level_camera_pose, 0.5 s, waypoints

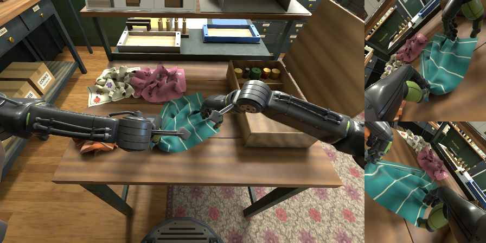R 107 482 378, 1 100 0, -56 0 83, 42, tips 15 18 124, 21 75 125, 4 75 126, -12 76 122, -28 78 109. L -79 483 299, 0 100 1, -1 1 -100, 0, tips 12 -40 123, 20 -52 126, 3 -52 126, -12 -47 122, -28 -49 109. Base. Head 0 52. Camera 522, 1 79 61, 100 -1 0
R527621345501600500444500583042t500500500i500500500m500500500r500500500l500500500 L480621325500600501499501400000t500500500i500500500m500500500r500500500l500500500 B500500500 E500500

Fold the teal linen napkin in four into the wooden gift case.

R527625344501600500444500583033t500504501i501497499m500497499r500497500l500496500 Lt506472487i500518492m502510495r500499500
